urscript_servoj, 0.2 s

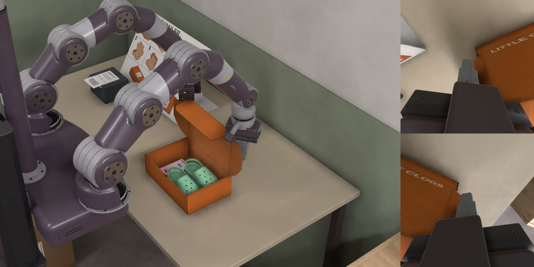R joints -5 48 6 84 1 37 -32, 544 -144 164, 6 2 -100, 59 -81 2, 0. L joints -5 45 13 80 1 38 -31, 543 141 164, 6 -2 -100, -59 -81 -2, 0. Torso joints 795. Base. Camera -429 -1271 1349, 47 65 -60, 81 -58 0
servoj([-0.0877, 0.8416, 0.1084, 1.4741, 0.0225, 0.6539, -0.5605]) # right
rq_move(255) # right
servoj([-0.0942, 0.7799, 0.2348, 1.3974, 0.0161, 0.6663, -0.5474]) # left
rq_move(255) # left
set_torso([0.795])
set_base([0.000, 0.000, 0.0000])

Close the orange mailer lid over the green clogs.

servoj([-0.0933, 0.8294, 0.1259, 1.5002, -0.0005, 0.6465, -0.3013]) # right
servoj([-0.0998, 0.7628, 0.2529, 1.4276, -0.0072, 0.6550, -0.2883]) # left
set_torso([0.794])
set_base([0.000, 0.000, 0.0003])
